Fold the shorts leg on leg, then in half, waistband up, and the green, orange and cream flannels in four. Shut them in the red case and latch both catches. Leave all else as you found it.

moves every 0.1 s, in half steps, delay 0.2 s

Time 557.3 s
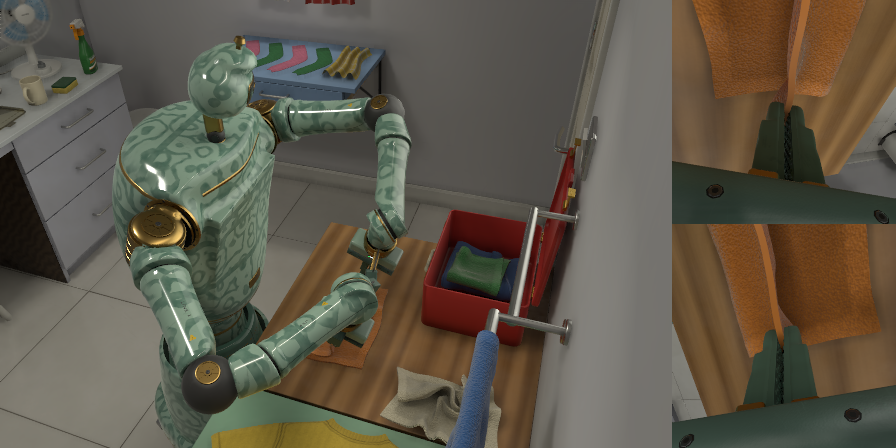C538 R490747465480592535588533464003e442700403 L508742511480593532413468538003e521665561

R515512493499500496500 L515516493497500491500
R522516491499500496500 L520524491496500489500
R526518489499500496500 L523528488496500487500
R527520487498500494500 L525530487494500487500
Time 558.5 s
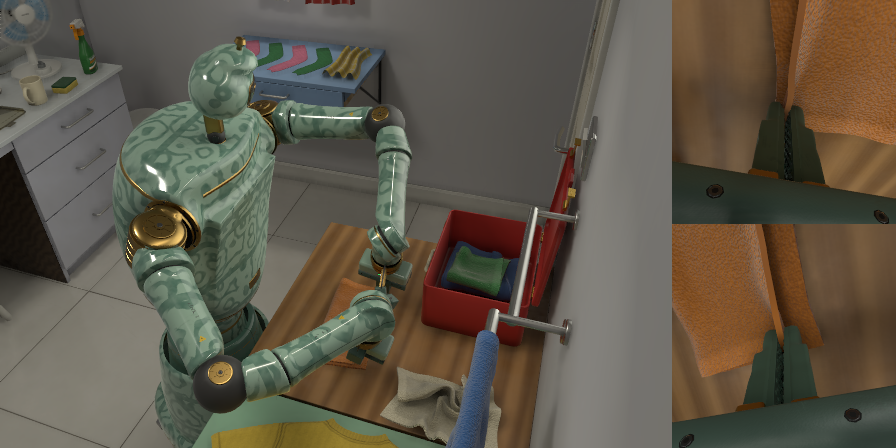C538 R501755460486593533590526464003e445703406 L518753506498597525409488539003e522670558

hold
R498498501500500500510 L500498500500500500510
R500498500500500500506 L500498500500500500507
hold
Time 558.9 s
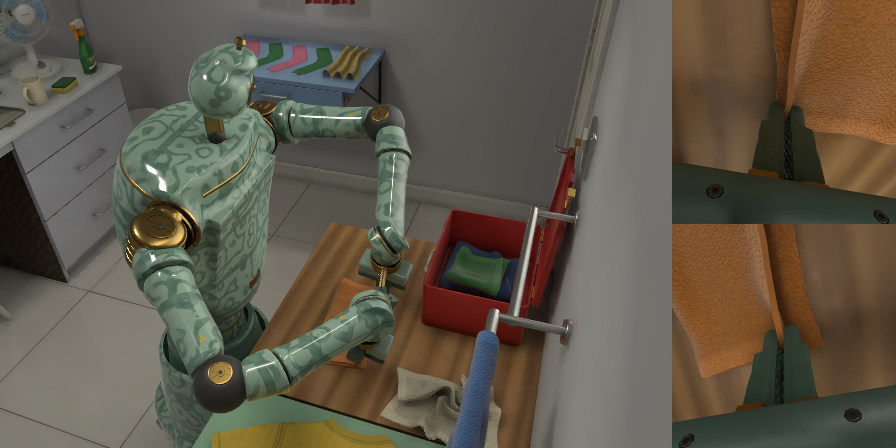C538 R501755460486593533590526464003e445703406 L518753506498597525409488540003e522670558

L500500500500500500497
hold
L498500501500500500506
hold
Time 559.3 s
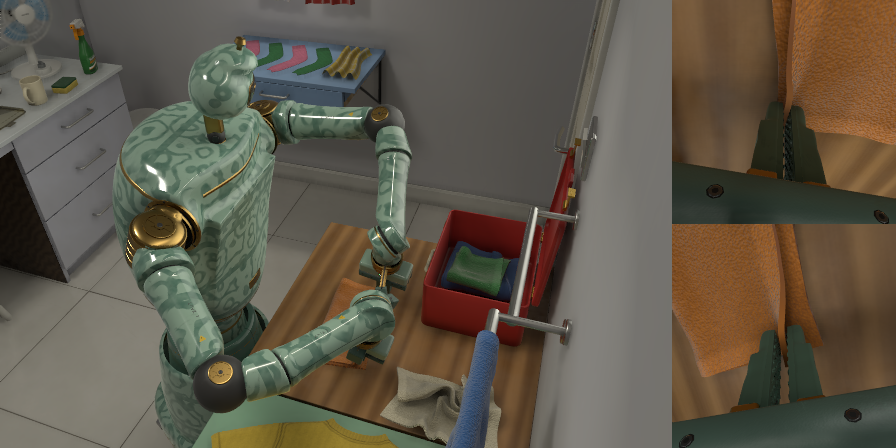C538 R501755460486593533590526464008e445703406 L519753506498597525409488540004e521670558

L501498502
hold
hold
R500500500500500500510 L498498501500500500508
L500498500
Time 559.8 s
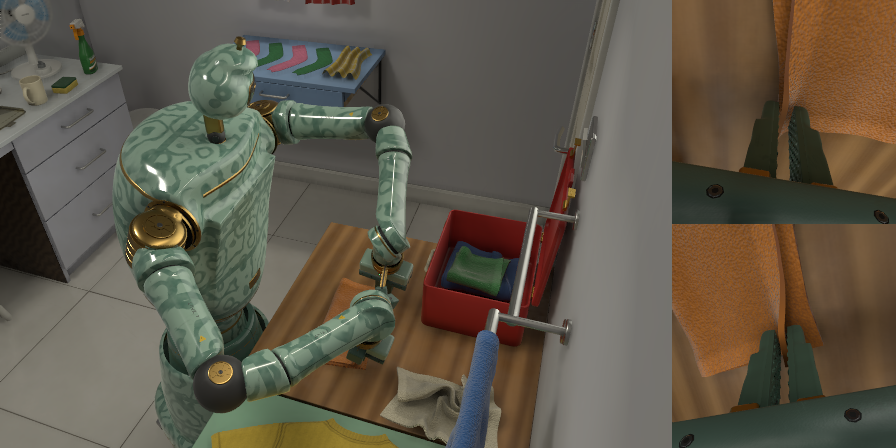C538 R501755460486593533590526464008e445703406 L519753506498597525409488540010e522670558

R502498499500500500508 L502498499500500500508
R504498499 L502498499
R504496499 L504498499
R506492498499500496500 L504492499499500496500
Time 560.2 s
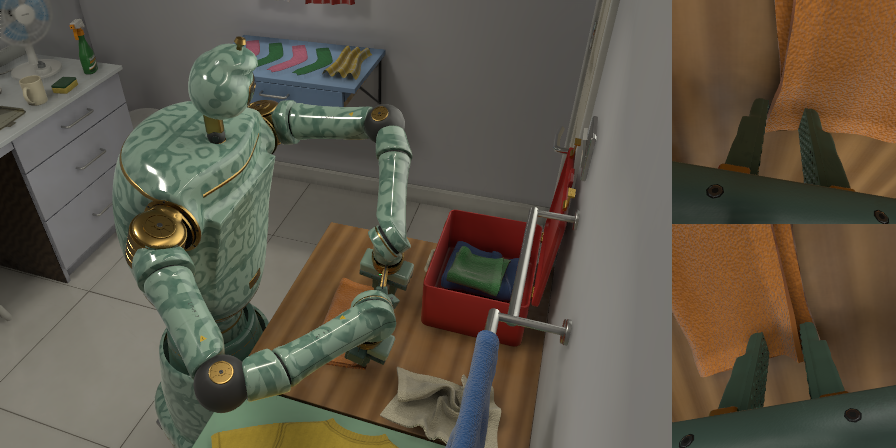C538 R501755459486593533590526464026e446703406 L519753506498597525409488540026e521670558

R508486497498500494500 L504486499498500494503
R507480496498500494500 L505480496
R509474495498500494504 L508474497499500496500
R509474495496500495500 L506472498498500494500
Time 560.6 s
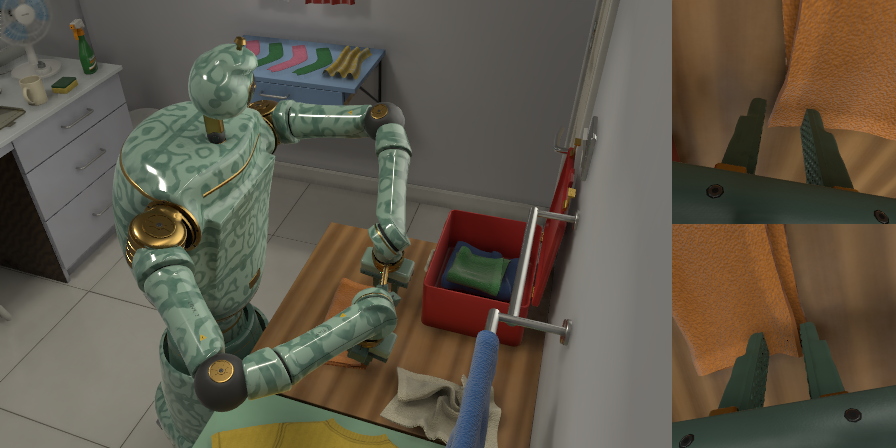C538 R503753459488594532590524464026e446702406 L520751506500597524409490540029e521668558

R507474496496500495500 L502476499496498495504
R504478494497500492500 L499480498494486496500
R502482493497500492500 L499482498492474494500
R501482491498500494500 L495484497491472492500
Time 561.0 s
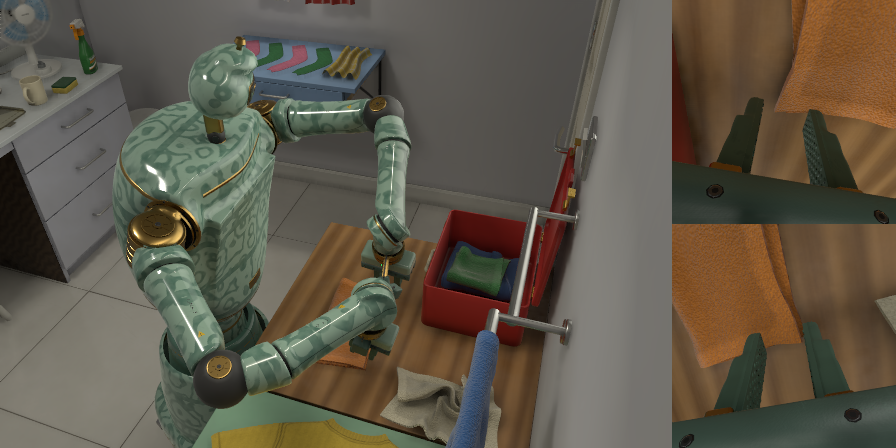C538 R505747458492595530591519463030e446699405 L521746505503597522408494538033e521665560

R501480489498500494500 L495486497489472493505
R499482485498500494500 L492486496489474493500
R499482484498500494500 L490484495491474492500
R496482482498500494500 L489484493492476494500
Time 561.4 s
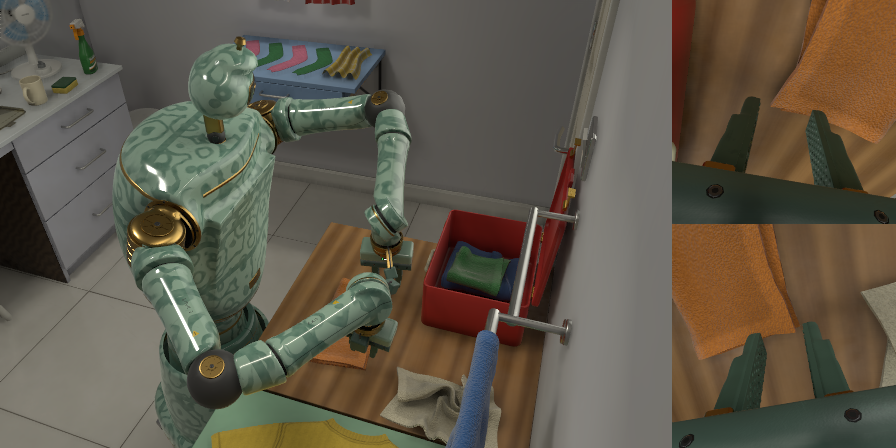C538 R505743455497596529592514463030e444697404 L521742505504599516402501517038e522663563

R496482482498500494500 L489486491492478494505
R496484480498500494500 L489486491492478494500
R495484478498500494500 L487486492492478494500
R493484479497500497500 L487488492492478494500
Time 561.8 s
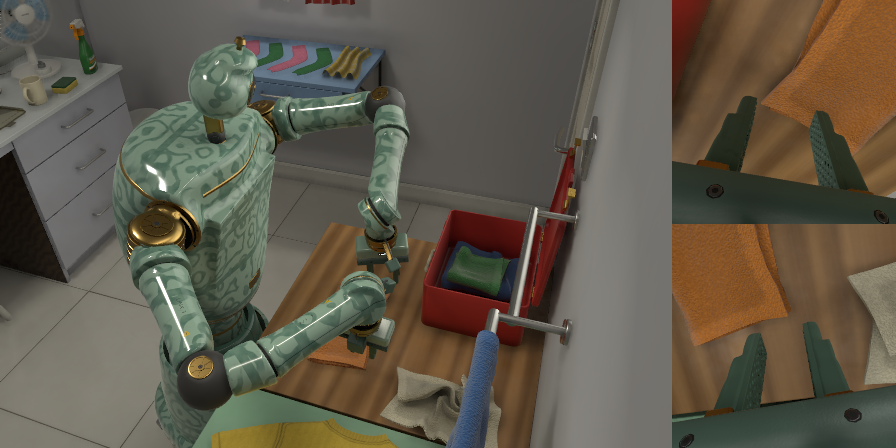C538 R505740451501596527592509463030e441695402 L518739503507599510400507499043e522662566

R493486479497500497500 L486488490492478494505
R494486477498500494500 L486490490492478496500
R494486477498500494500 L484490489494478496500
R495488478499500496500 L484492489494478494500
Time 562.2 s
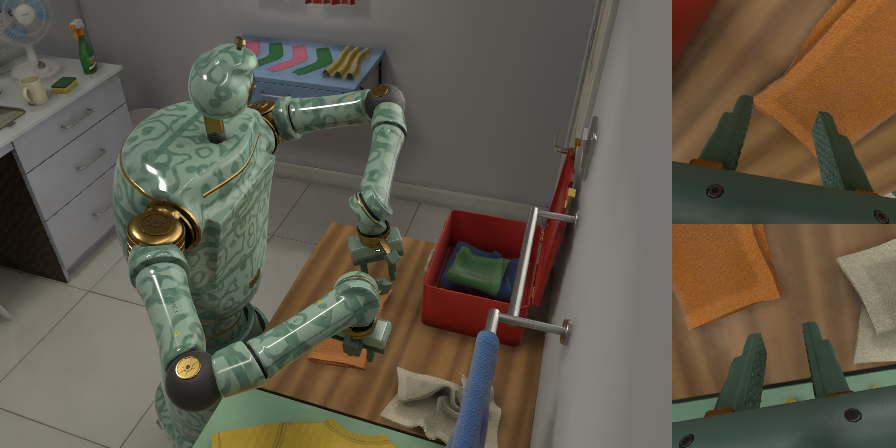C538 R504737446505597525593505463030e438693400 L515737501510599505402511481048e522661566

R495488478499500496500 L486492490492478494505
R496490480498500494500 L486494490492478494500
R496492480498500494500 L484494490492476494500
R496494480498500494500 L484496490491476492500
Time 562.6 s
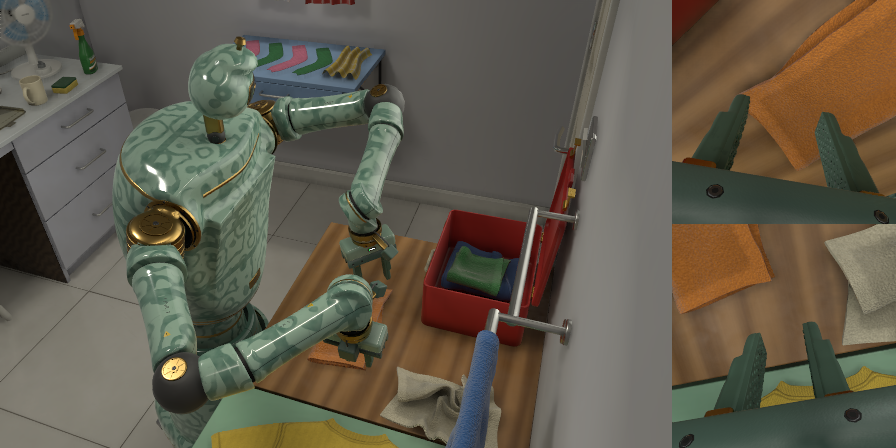C538 R503734441508597524593501463030e433691398 L512735498513599501408513464053e522661565

R498494482496500495500 L484498490492476494504
R499494484497500497500 L486498490491474497500
R501496483499500496500 L486500490491474499500
R503496482499500496500 L484504490491474499500
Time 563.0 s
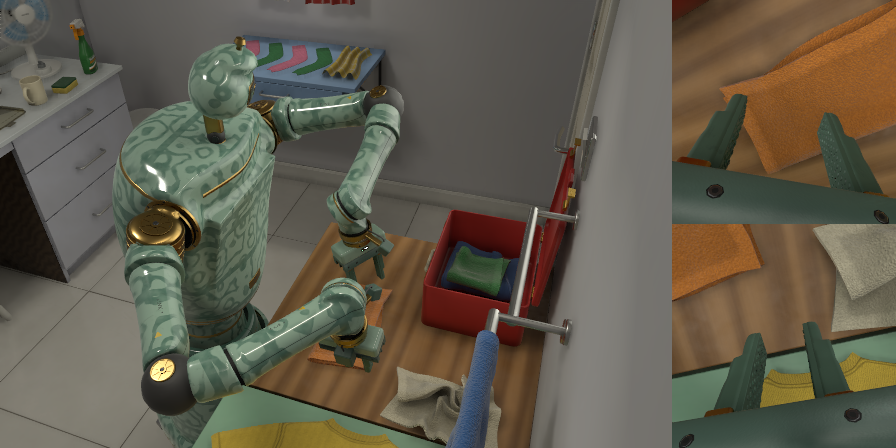C538 R502733437512597522593497463030e430690397 L509735496518598498417514446057e521661563

R501496483497502497500 L481506487491472499504
R501496483 L481506487491472499500
R502498480497500499500 L481506487492470501500
R503498482499500496500 L482506489492470501500
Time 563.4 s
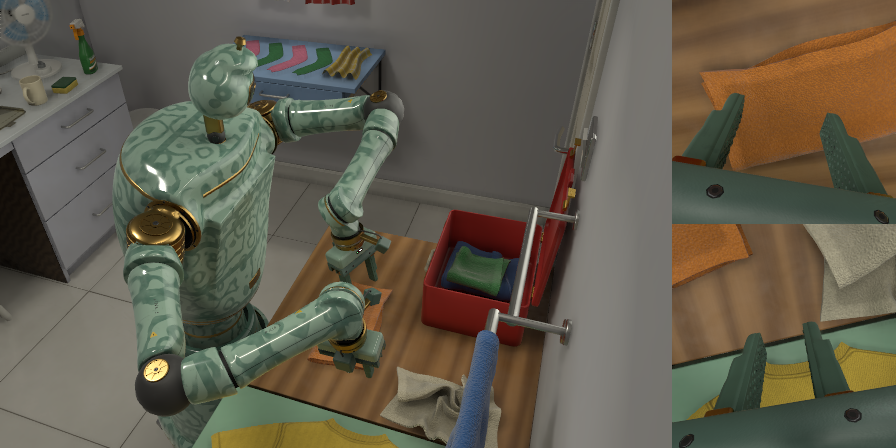C538 R503732433515597521592494462030e428690396 L506736493520598495431510429061e521663561

R503496484499502496500 L482506489491472499503
R502496487497502497500 L482506491493474498500
R503498489 L487506494494476500500
R502498493499500498500 L492504494494480500500
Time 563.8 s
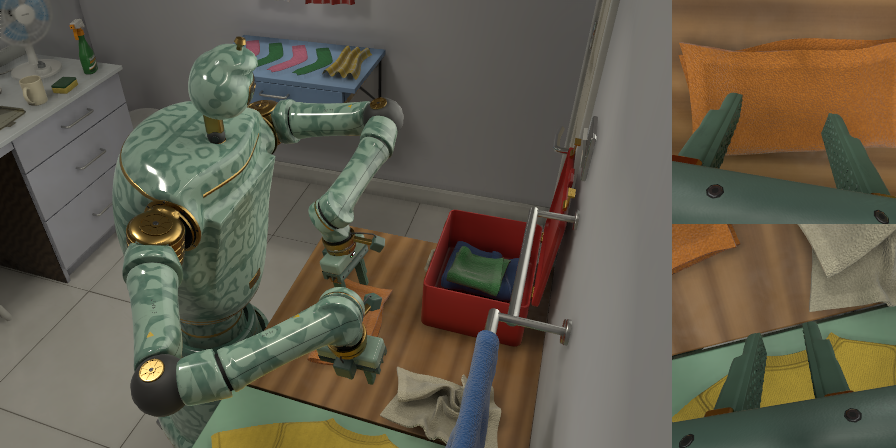C538 R504732429517597520592492462030e426689396 L502737491521597493449506414064e521666558

R501498496499500498500 L494502496496484499500
L496500499497490499500
L498500501498498501503
hold
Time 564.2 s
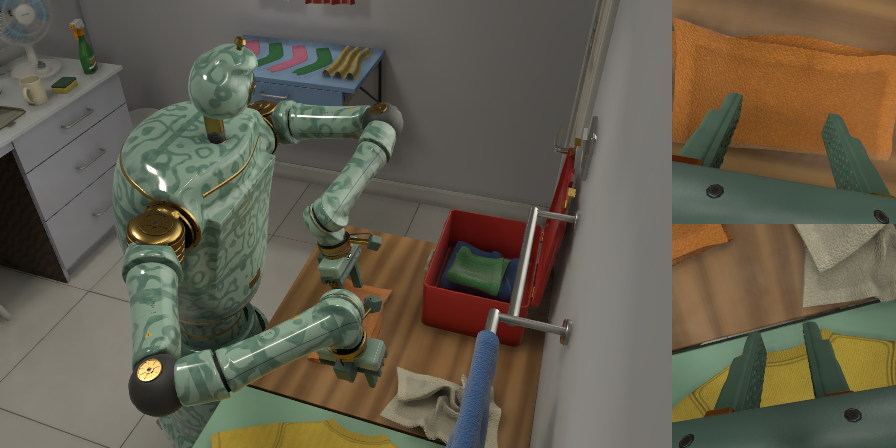C538 R504731427518597519592490462030e425689395 L500738489523597493461502408064e520668556

L501498502500500500500
hold
hold
L500500500
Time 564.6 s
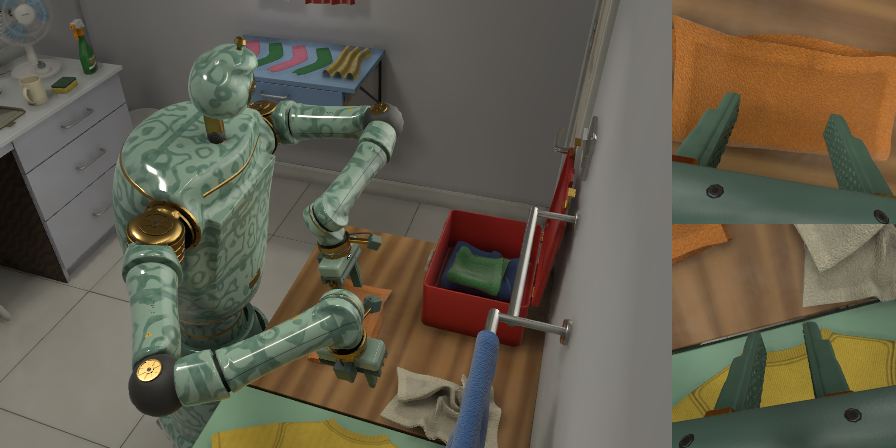C538 R504731427518597519592490462030e425689395 L500738490522597492462502408067e520668556

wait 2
L497512499500498500500
L497528497500496500500
L496542495497494499500
L494550494497494499500
L494550496498494501500
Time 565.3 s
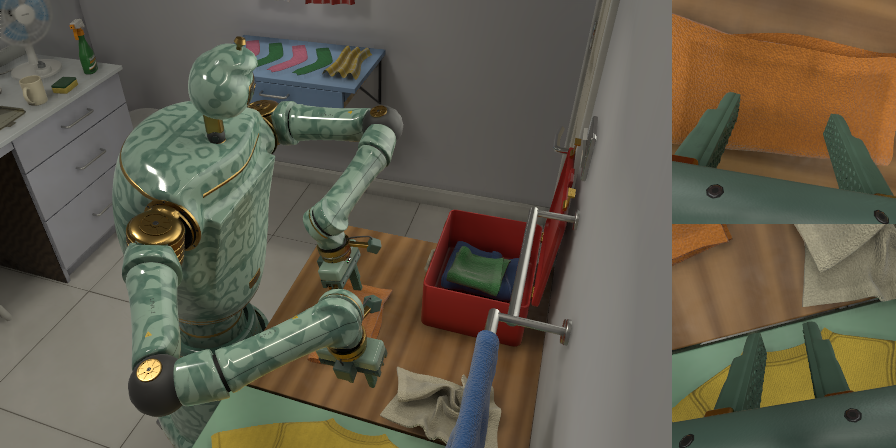C538 R504731427518597519592490462030e425689395 L500741489523597493463502407067e520670555

L497544497498494501500
L497532499500496500500
L497520499
L498512501
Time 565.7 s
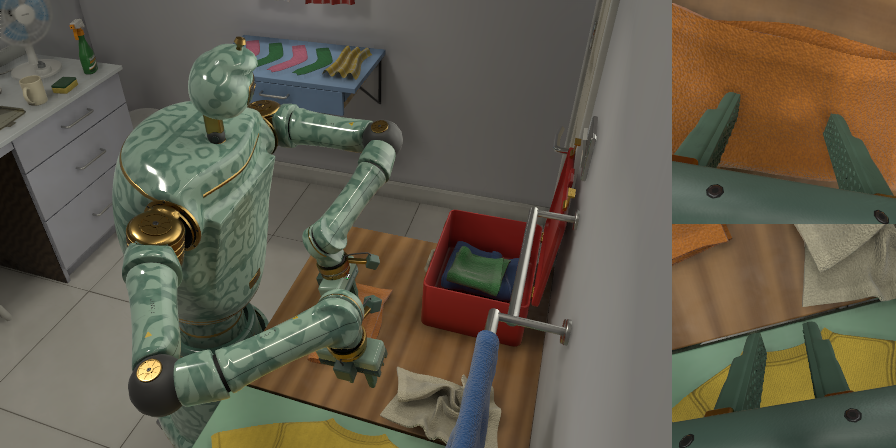C538 R504731427518597519592490462030e425689395 L499752488523597493468500405067e520677553

L498508501500500500497
L498504501500500500496
hold
L501504502500500500503
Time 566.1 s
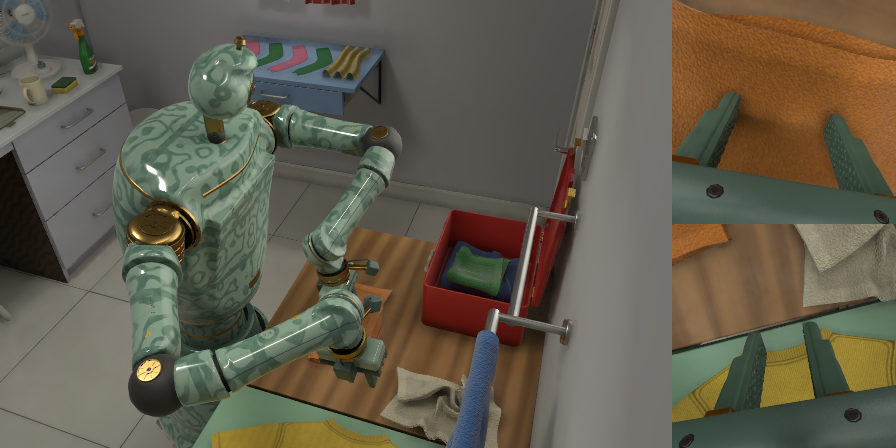C538 R504731427518597519592490462030e425689395 L499756488523597493469501405064e520680552

hold
hold
hold
hold
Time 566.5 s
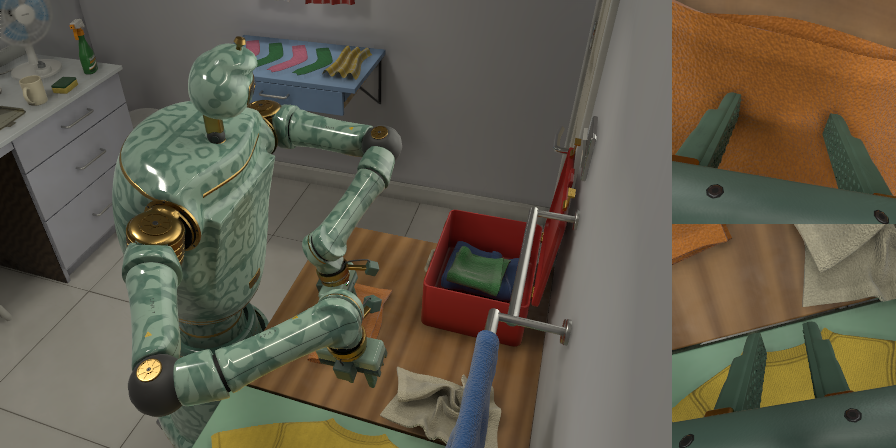C538 R504731427518597519592490462030e425689395 L499756488523597493468500405066e520680552

L501502502500500500494
hold
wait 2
L498504501500500500494
hold
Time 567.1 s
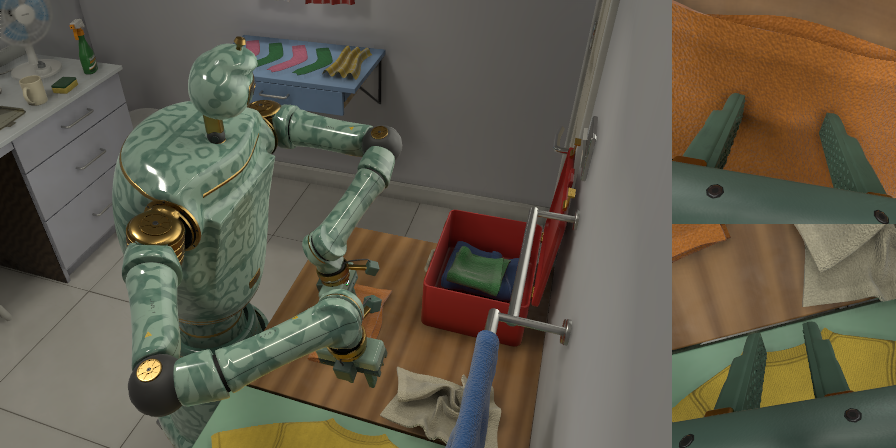C538 R504731427518597519592490462030e425689395 L499756488523597493468500405060e520680552

hold
hold
L501502502500500500494
hold
L500504500500500500497
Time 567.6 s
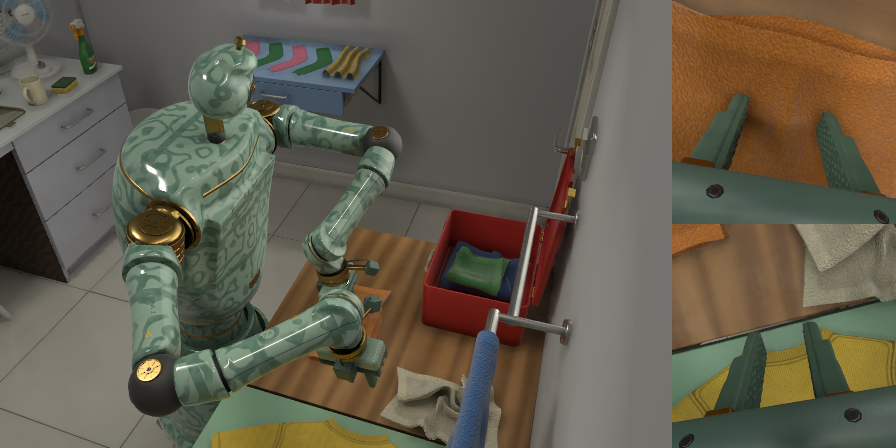C538 R504731427518597519592490462030e425689395 L499756488523597493468500405054e520680552

hold
L499502503500500500496
hold
hold
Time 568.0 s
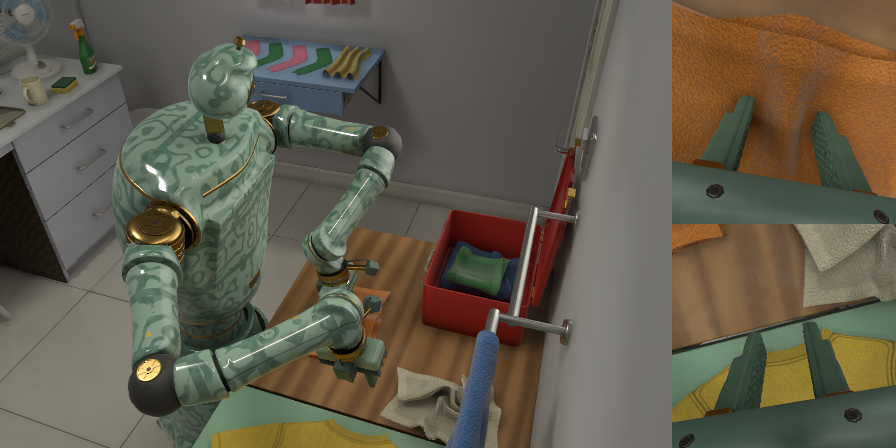C538 R504731427518597519592490462030e425689395 L499756488523597492468500405046e520680552

hold
L500504500500500500494
hold
L500502500500500500497
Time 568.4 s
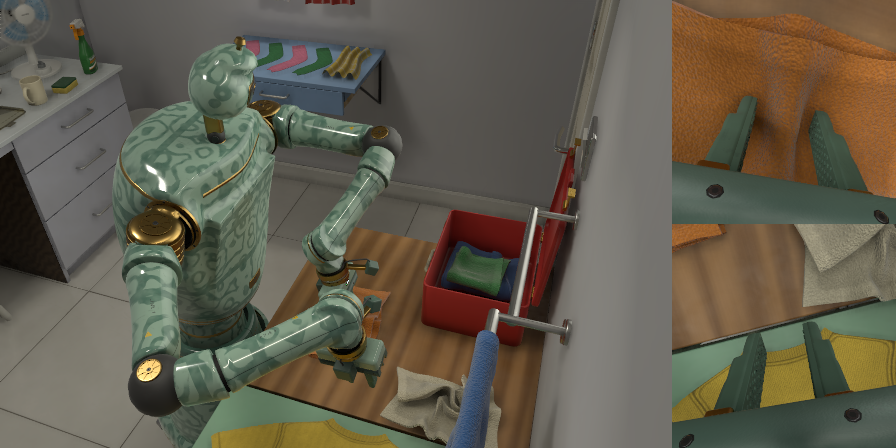C538 R504731427518597519592490462030e425689395 L499756488523597492468500405036e520680552

hold
L501504502500498500496
hold
hold
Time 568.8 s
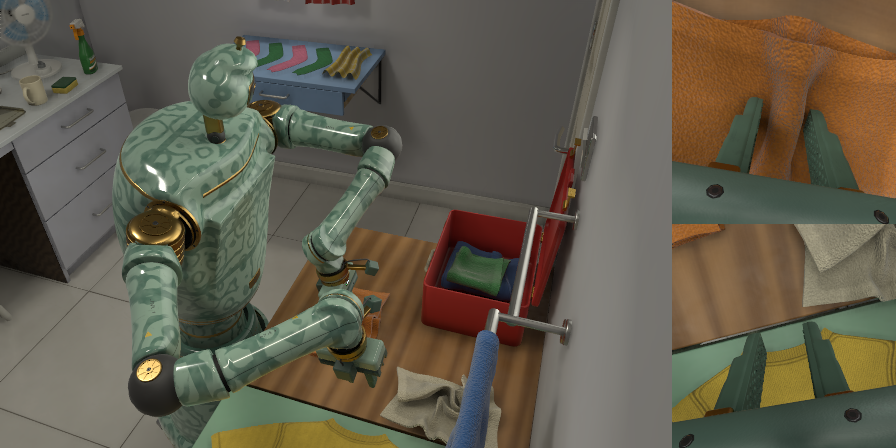C538 R504731427518597519592490462030e425689395 L499756488523597492468500405030e520680552

hold
L498502501503500501494
hold
L500504500500500500500
hold
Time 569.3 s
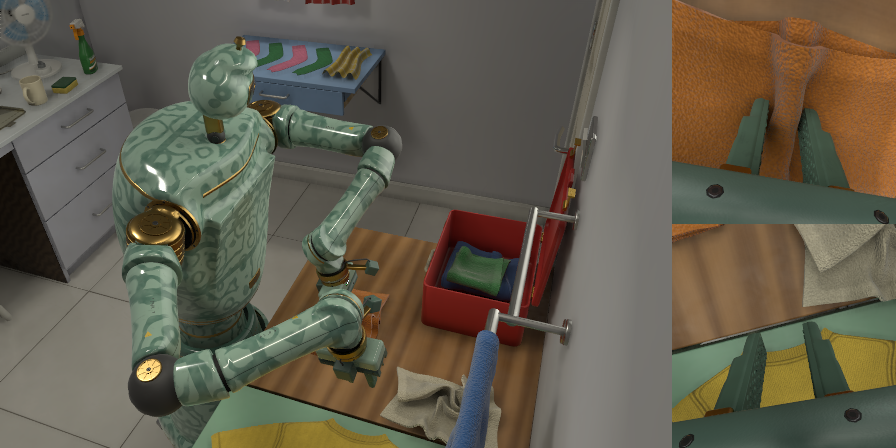C538 R504731427518597519592490462030e425689395 L499756488523597493469500405025e520680552

L499502503500500500493
hold
hold
hold
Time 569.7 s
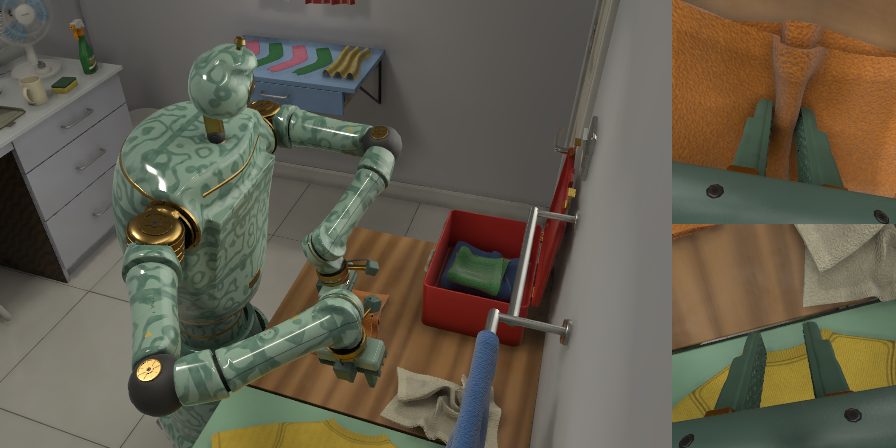C538 R504731427518597519592490462030e425689395 L499756488523597493469501405019e520680552

L500504500500500500493
hold
hold
hold
L501502502500500500494
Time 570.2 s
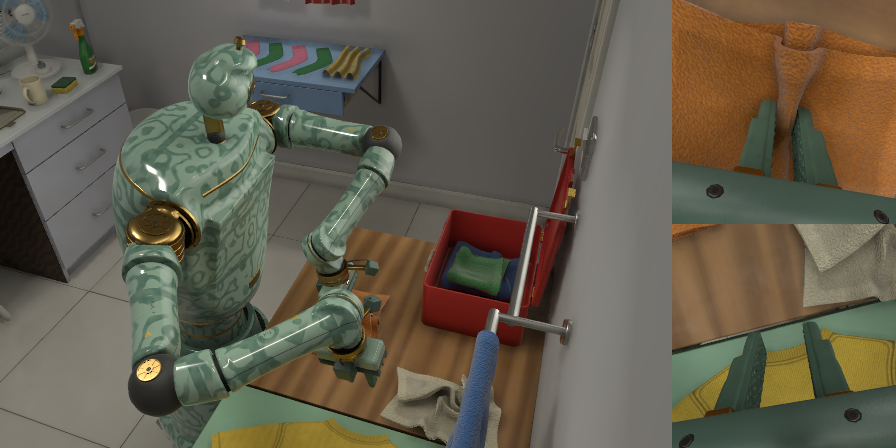C538 R504731427518597519592490462030e425689395 L499756488523597493469500405014e520680552

hold
hold
hold
L500504500500500500494
L500504500500500500494
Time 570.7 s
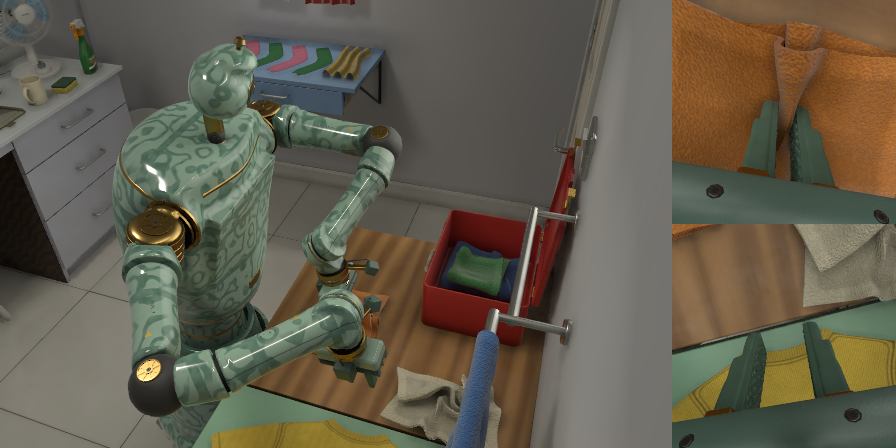C538 R504731427518597519592490462030e425689395 L499756488523597493469500405011e520680552

L500502500500500500495
L500504500500500500495
L501504502500500500495
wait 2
L500496500
L500486500
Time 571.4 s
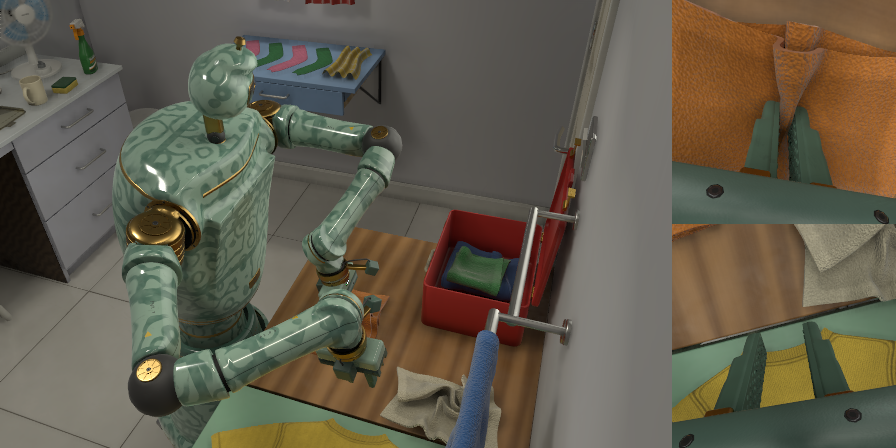C538 R504731427518597519592490462030e425689395 L499756488523597492469500405009e520680552

L500472500
L501458502
L500448500
L502444499
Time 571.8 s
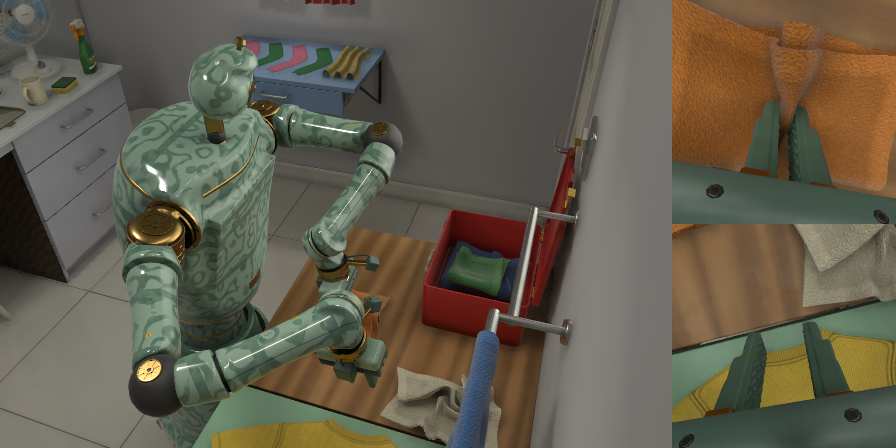C538 R504731427518597519592490462030e425689395 L499751488523597492469500405009e520678552

L502440499
L503440501
L511436507
L519432513
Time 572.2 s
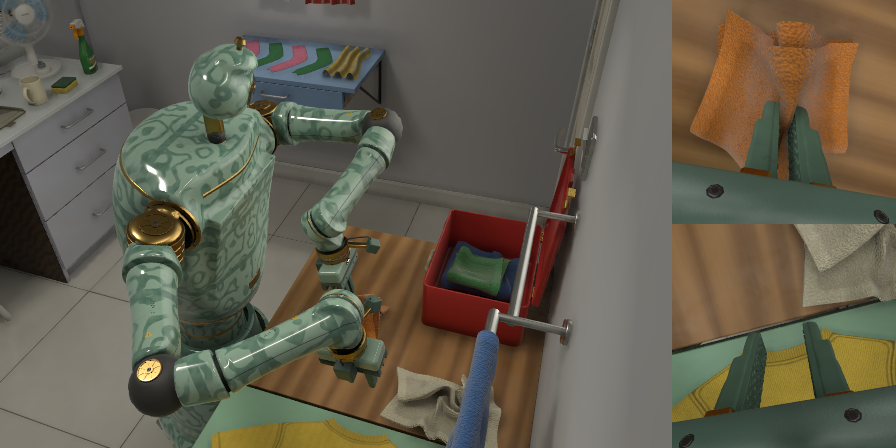C538 R504731427518597519592490462030e425689395 L500738487523597492469500405009e520670554

L529426524
L538424534
L546428537
L550436538502500499500
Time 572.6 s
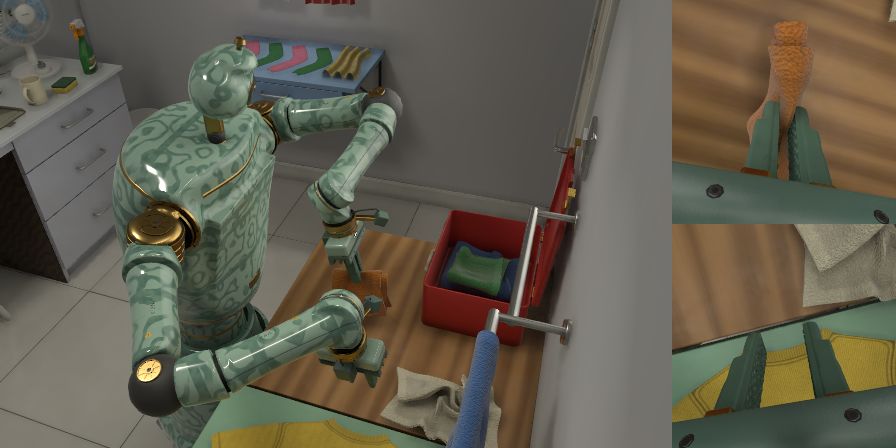C538 R504731427518597519592490462030e425689395 L505723492523597492469500405009e520660560

L552442537508502497500
L555448539513502496500
L562452541513504494500
L565456544513504494500
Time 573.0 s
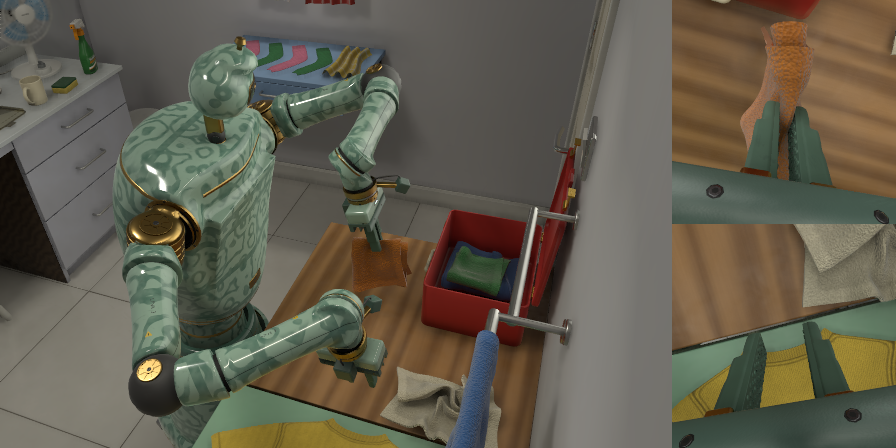C538 R504731427518597519592490462030e425689395 L516709500524597495468503405009e520652572

L570460546513502494500
L571466544515502495500
L570474540515504495500
L569484536515504493500
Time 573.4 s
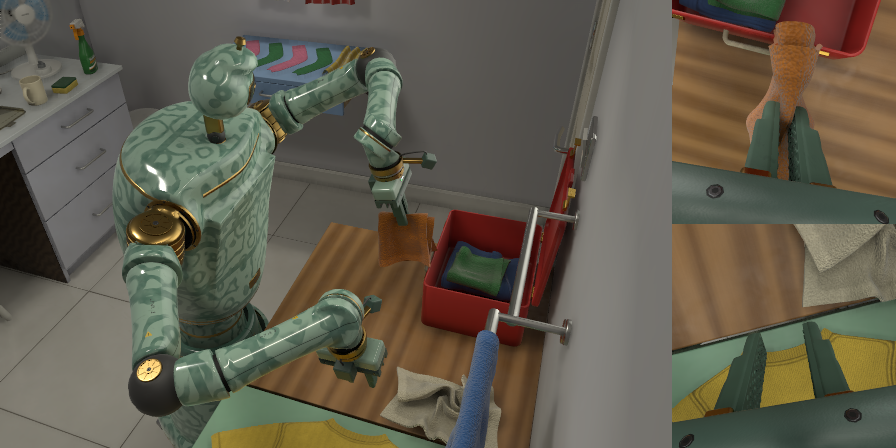C538 R504731427518597519592490462030e425689395 L531700510527596504466513407009e518645579

L572492533518502492500
L573498529522500491500
L576504526524500490500
L577506523523502488500
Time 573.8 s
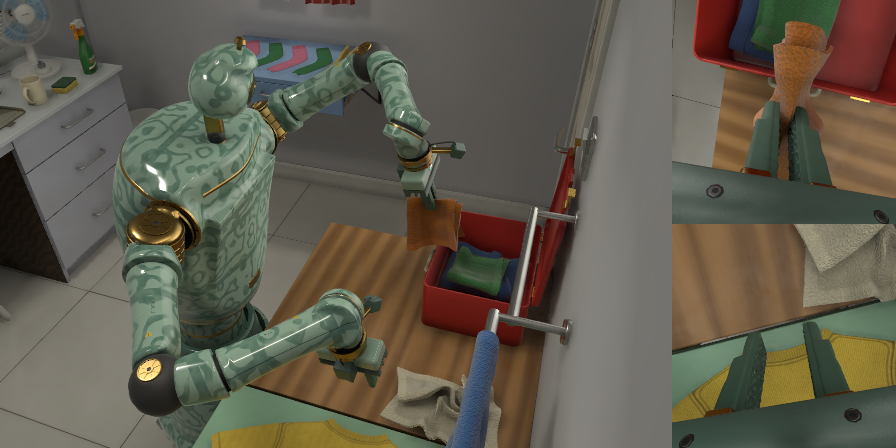C538 R504731427518597519592490462030e425689395 L547697517531594515465526410009e516642581

L575508522523502488500
L570508519524500490500
L559510512524500490500
L547514508523502488500
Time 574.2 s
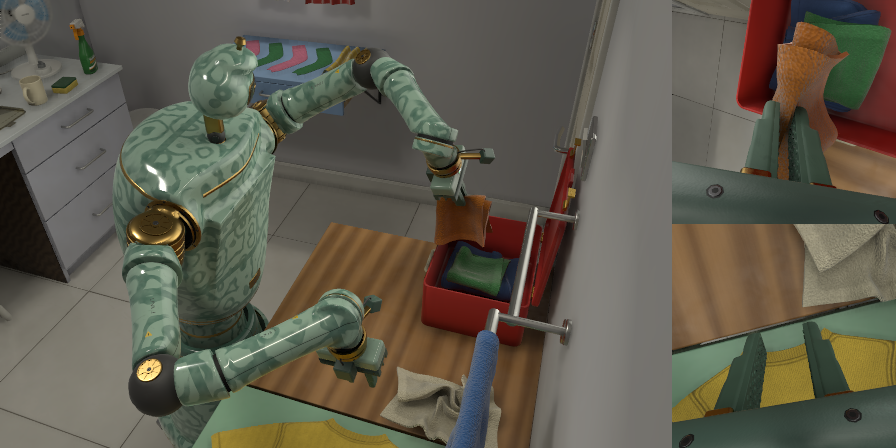C538 R504731427518597519592490462030e425689395 L564698522537588531467544416009e516642573

L535524503522502489500
L526536502518500492500
L521550501516500492500
L519556500516500492500
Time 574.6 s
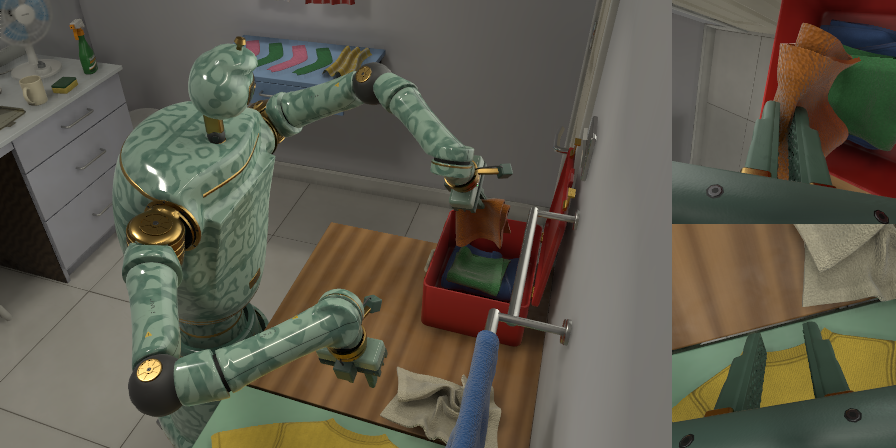C538 R504731427518597519592490462030e425689395 L574702524543579544470559425009e515647563

L513548500515502493500
L506532500511502494500e506532485
L503516501507500496500e506524492
hold
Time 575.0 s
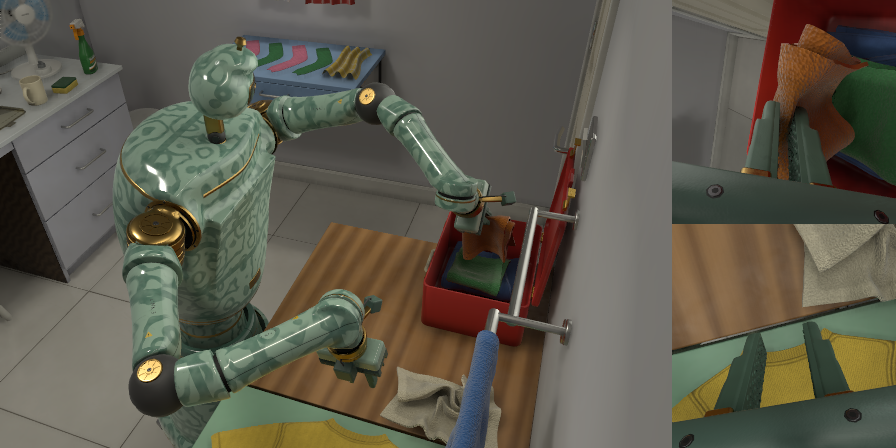C538 R504732427518597519592490462030e425689395 L578713524547571553473568432009e516655556

hold
hold
hold
hold
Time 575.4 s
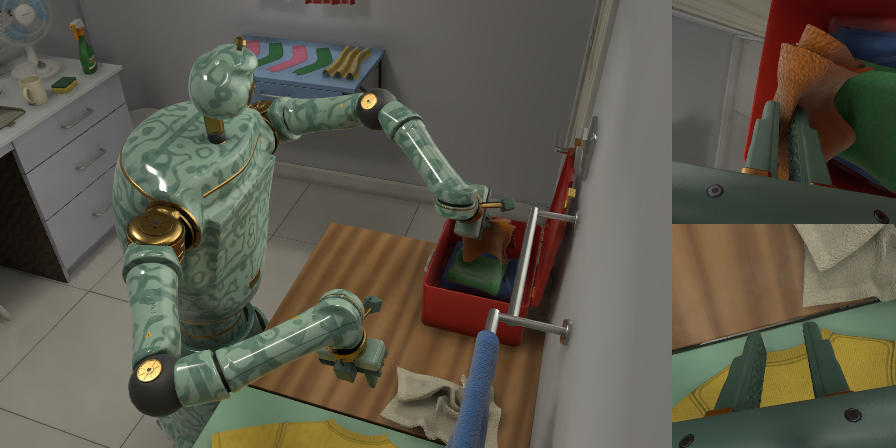C538 R504731427518597519592490462030e425689395 L578715524547570554474570433009e517658555

hold
hold
hold
hold
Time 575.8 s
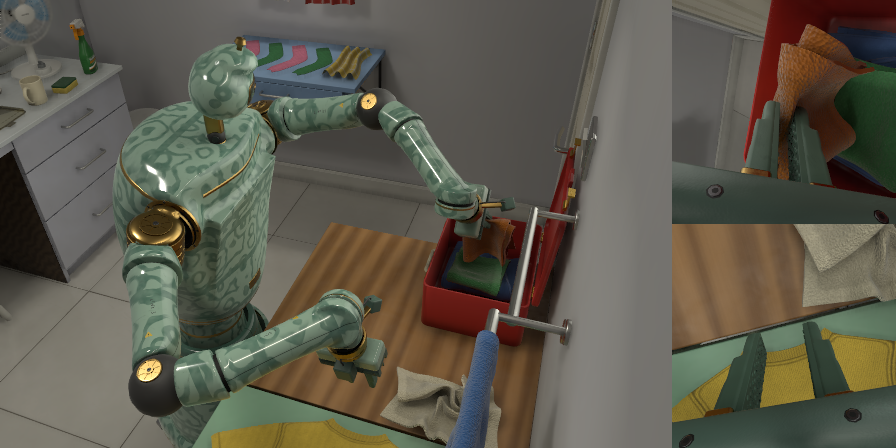C538 R504731427518597519592490462030e425689395 L578715524547570554474570433009e517658555

hold
hold
hold
hold
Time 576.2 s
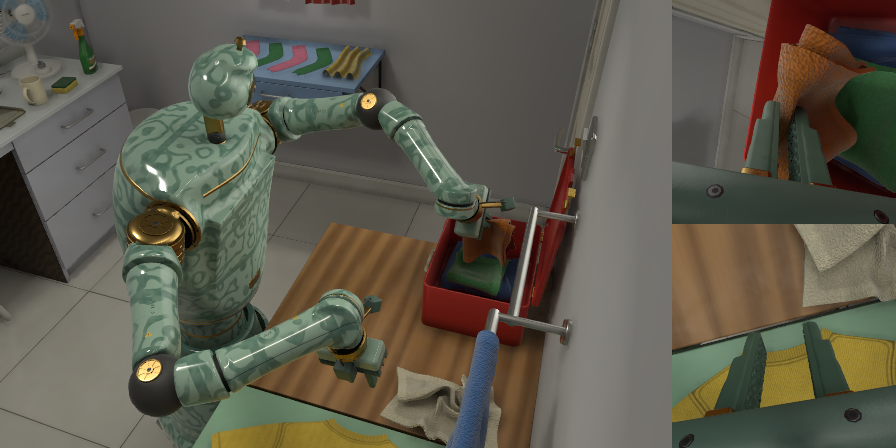C538 R504731427518597519592490462030e425689395 L578715524547570554474570433009e517658555

hold
L499488504498500501500
L500476506496500501500
L502462512492500503500
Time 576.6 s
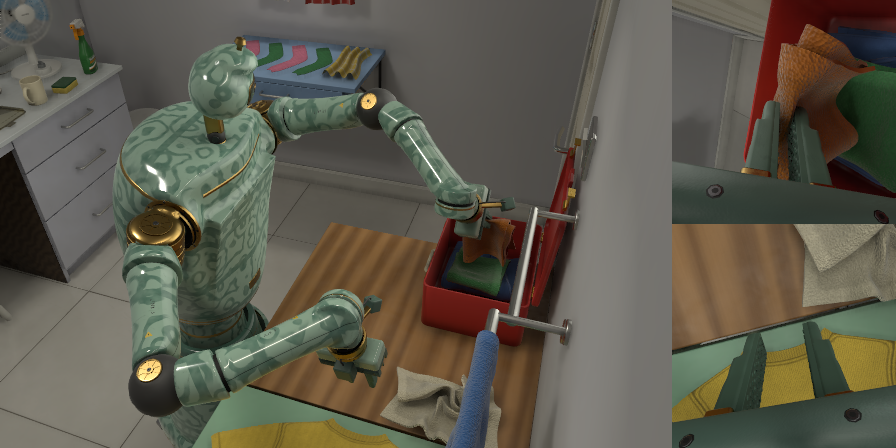C538 R504731427518597519592490462030e425689395 L578715524547570554474569433009e517658555

L503454516491500503500
L504454520491500505500
L506460523493498504500
L509468528491498503500
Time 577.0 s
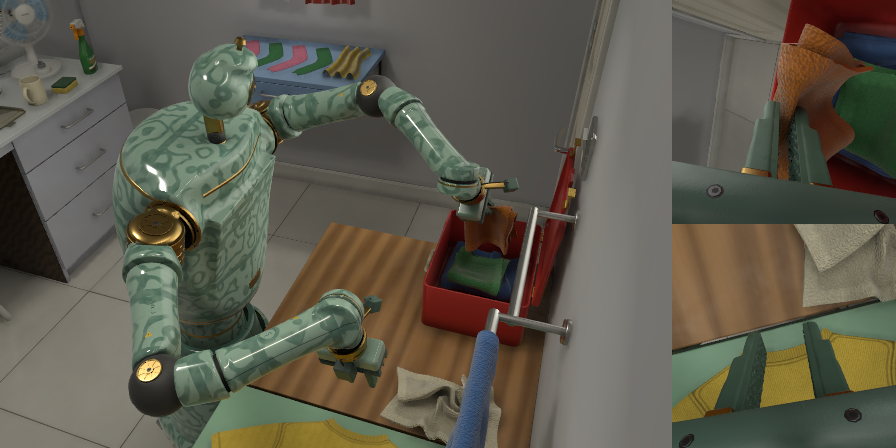C538 R504731427518597519592490462030e425689395 L579706527546574549472564429009e517653560

L512476536489500504500
L516480547489500504500
L520482554489500504500
L520486554487500506500
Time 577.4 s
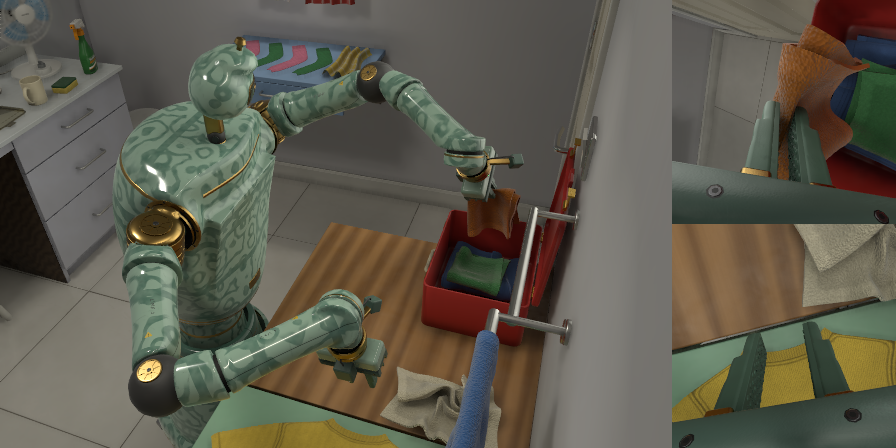C538 R504731427518597519592490462030e425689395 L581700534543579544470558424009e518648568

L519492553487500506500
L518502549491500503500
L515510546491500503500
L514522544491500503500
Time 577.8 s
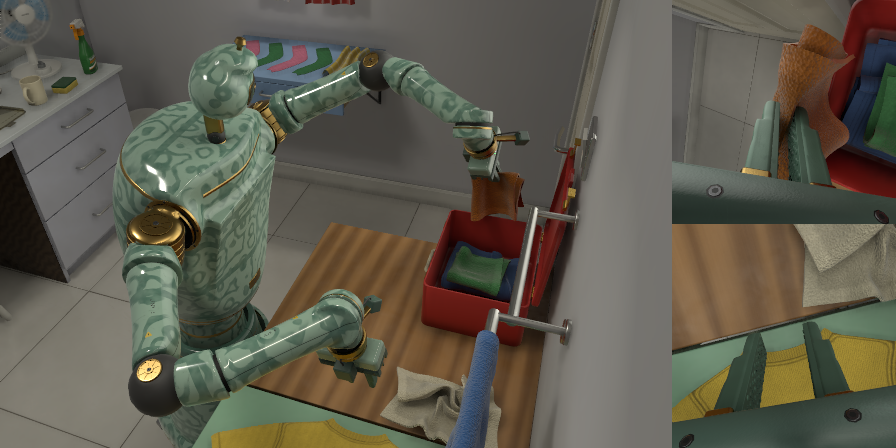C538 R504731427518597519592490462030e425689395 L586698546540584536468550419009e519647581

L514532542491500503500
L511536532491500503500
L506536519492500503500
L499540504
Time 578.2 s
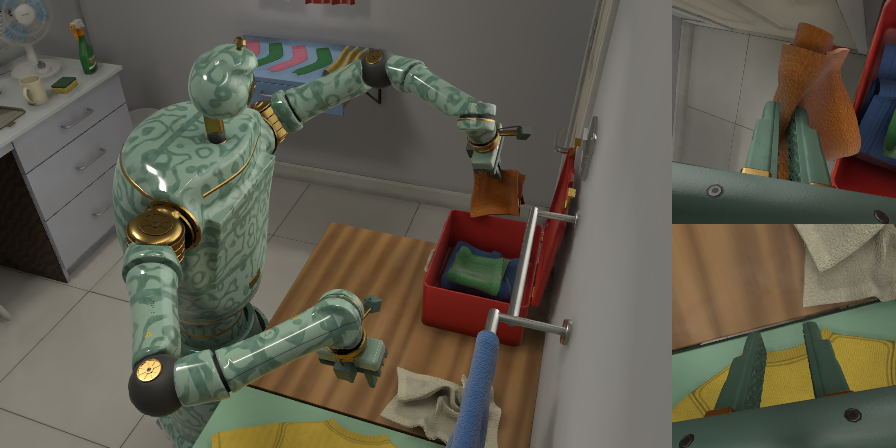C538 R504731427518597519592490462030e425689395 L590704555538587531467544416009e520650591

L493544492500500500500
L491542480504500499500
L489536474504500499500
L486526471505500496500
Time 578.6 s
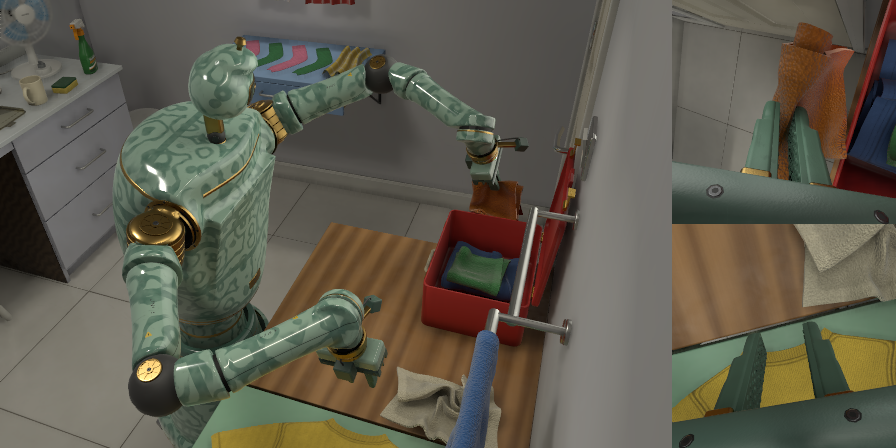C538 R504731427518597519592490462030e425689395 L590713555537588530467543416009e522655594

L485516467507500496500
L484510463508500497500
L483508461508500497500
L483508461508500497500
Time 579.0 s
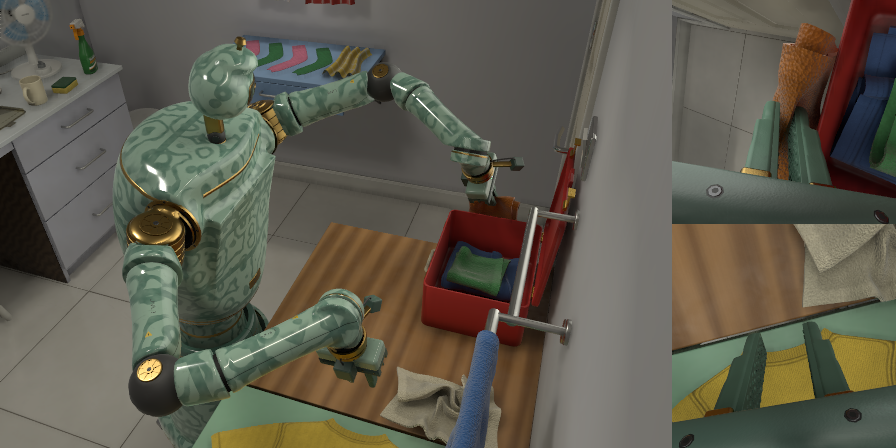C538 R504731427518597519592490462030e425689395 L587719548540585534468548418009e523657588

L486508463508500497500
L487510466509500495500
L487512468509500495500
L486512469508500497500
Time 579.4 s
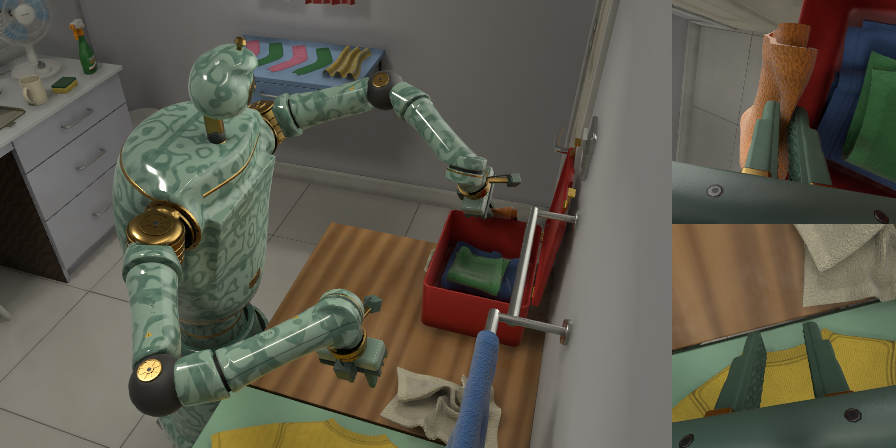C538 R504731427518597519592490462030e425689395 L584721540541582539469553421009e523658578

L486512469508502497500
L488514470509502497500
L488516470509500497500
L486518469507500496500
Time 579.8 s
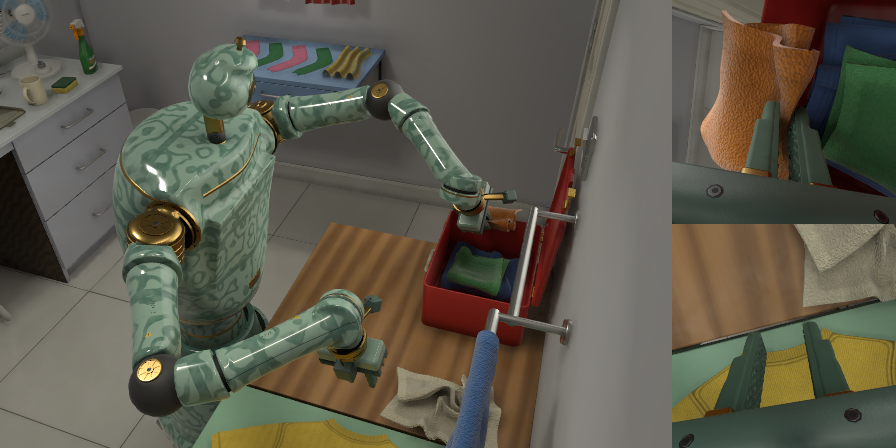C538 R504731427518597519592490462030e425689395 L581724532543578544470559425009e523660569

L485518467505500496500
L486518471506500498500
L491514478
L494506487
